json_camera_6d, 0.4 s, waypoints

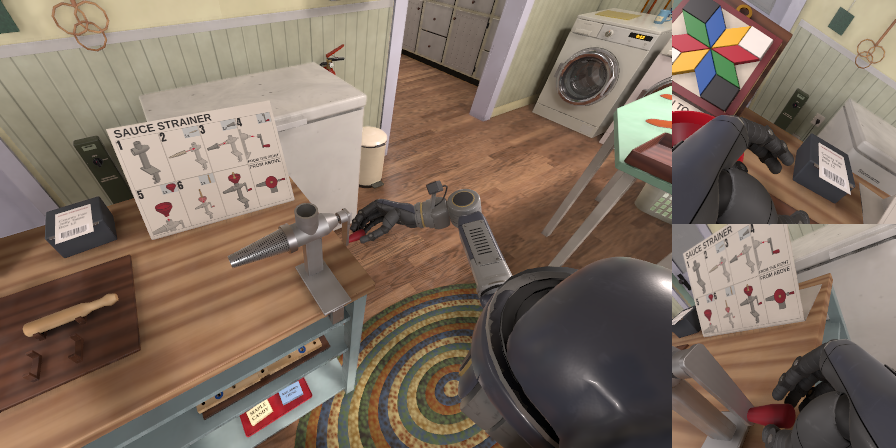R 58 20 729, -78 63 3, -48 -62 62, 23, tips 15 27 125, 21 65 125, 4 65 125, -12 66 122, -28 69 109. L -643 111 504, 41 -32 85, 89 33 -31, 44, tips 15 -17 124, 23 -77 126, 6 -76 125, -10 -40 66, -21 -39 60. Base. Camera 602, 0 -70 -71
{"right": {"position": [0.058, 0.020, 0.729], "rotation": [-0.408, -0.466, -0.785, -0.477, -0.624, 0.618], "gripper": 0.023, "thumb": [0.015, 0.027, 0.125], "index": [0.021, 0.065, 0.125], "middle": [0.004, 0.065, 0.125], "ring": [-0.012, 0.066, 0.122], "little": [-0.028, 0.069, 0.109]}, "left": {"position": [-0.643, 0.111, 0.504], "rotation": [0.185, -0.889, -0.419, 0.893, 0.330, -0.305], "gripper": 0.044, "thumb": [0.015, -0.017, 0.124], "index": [0.023, -0.077, 0.126], "middle": [0.006, -0.076, 0.125], "ring": [-0.010, -0.040, 0.066], "little": [-0.021, -0.039, 0.060]}, "base": [0.000, 0.000, 0.000]}

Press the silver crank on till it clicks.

{"right": {"position": [0.058, 0.020, 0.729], "rotation": [-0.408, -0.466, -0.785, -0.477, -0.624, 0.619], "gripper": 0.016, "thumb": [0.016, 0.032, 0.124], "index": [0.021, 0.062, 0.125], "middle": [0.004, 0.063, 0.125], "ring": [-0.012, 0.061, 0.122], "little": [-0.028, 0.064, 0.109]}, "left": {"position": [-0.735, 0.135, 0.480], "rotation": [0.049, -0.992, -0.115, 0.996, 0.057, -0.068], "gripper": 0.044, "thumb": [0.015, -0.017, 0.124], "index": [0.023, -0.077, 0.126], "middle": [0.006, -0.076, 0.125], "ring": [-0.010, -0.040, 0.066], "little": [-0.021, -0.039, 0.060]}, "base": [0.000, 0.000, 0.000]}
